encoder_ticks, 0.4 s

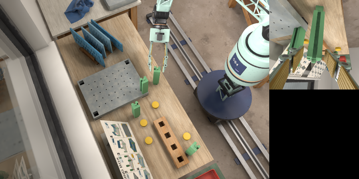R joints 41 50 123 -105 -57 9, 644 -178 195, 42 70 -57, -86 51 1, 64. Torso joints 222. Camera 1060 443 1545, -15 -37 -92, -90 43 -3
2518,2619,3444,849,1405,2147,64,222

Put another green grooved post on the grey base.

2509,2638,3447,875,1415,2120,64,222
